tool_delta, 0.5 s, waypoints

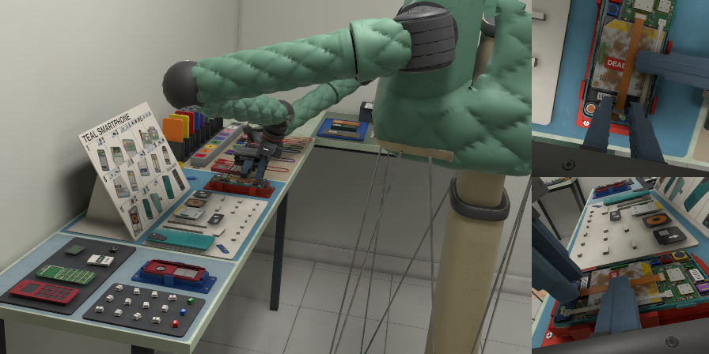R -24 678 1939, -21 30 -93, -98 0 22, 0. L 25 666 1909, -23 97 5, 23 0 97, 19. Base. Camera 723, 2 33 94, 100 -7 0

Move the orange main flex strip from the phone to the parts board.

R487498503500496500500 L497500510500501500500 B500500500
